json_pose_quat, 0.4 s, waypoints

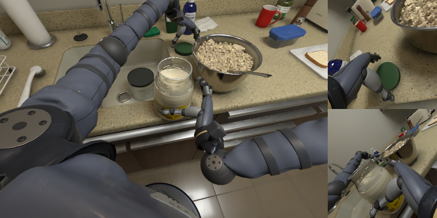R 380 156 1014, 20 96 -17, 98 -19 10, 96, tips 15 -32 110, 21 126 111, 4 126 112, -13 126 108, -30 122 87. L 732 322 951, 0 0 -100, -82 57 0, 96, tips 15 20 119, 21 -113 120, 4 -114 121, -12 -114 117, -29 -111 97. Camera 110 40 1349, 48 32 -82, 55 -83 0
{"right": {"position": [0.380, 0.156, 1.014], "rotation": [0.379, -0.570, -0.512, -0.520], "gripper": 0.096, "thumb": [0.015, -0.032, 0.110], "index": [0.021, 0.126, 0.111], "middle": [0.004, 0.126, 0.112], "ring": [-0.013, 0.126, 0.108], "little": [-0.030, 0.122, 0.087]}, "left": {"position": [0.732, 0.322, 0.951], "rotation": [0.001, -0.463, 0.886, -0.001], "gripper": 0.096, "thumb": [0.015, 0.020, 0.119], "index": [0.021, -0.113, 0.120], "middle": [0.004, -0.114, 0.121], "ring": [-0.012, -0.114, 0.117], "little": [-0.029, -0.111, 0.097]}}

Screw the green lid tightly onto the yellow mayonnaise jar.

{"right": {"index": [0.021, 0.126, 0.110], "middle": [0.004, 0.125, 0.112], "ring": [-0.013, 0.126, 0.109], "little": [-0.030, 0.121, 0.088]}, "left": {"position": [0.732, 0.321, 0.944], "index": [0.021, -0.112, 0.120], "middle": [0.004, -0.113, 0.121], "little": [-0.029, -0.112, 0.097]}}
